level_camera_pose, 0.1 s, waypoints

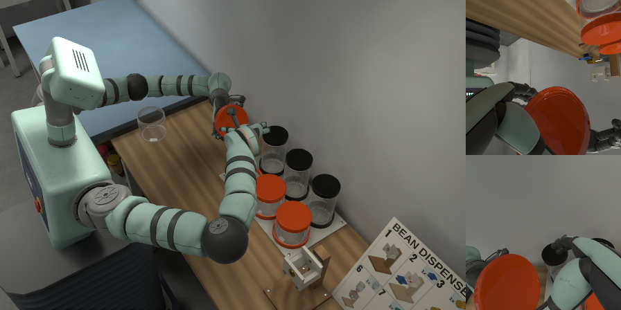R 23 876 907, -47 52 72, 88 26 39, 81, tips 13 -29 91, 18 107 92, 3 108 93. L -5 902 954, 48 -46 -75, 51 -55 66, 81, tips 13 18 99, 18 -95 100, 4 -95 102. Base. Camera 1173, 0 74 67, 100 0 0
R506719477453552572588526539081t500500500i500500500m500500500 L499725488548454425551445566081t500500500i500500500m500500500 B500500500

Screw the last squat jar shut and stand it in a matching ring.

R505720478453551572588526539081t500499500m500499500 L500724487547450427547444569081t500463506i498527505m500518502
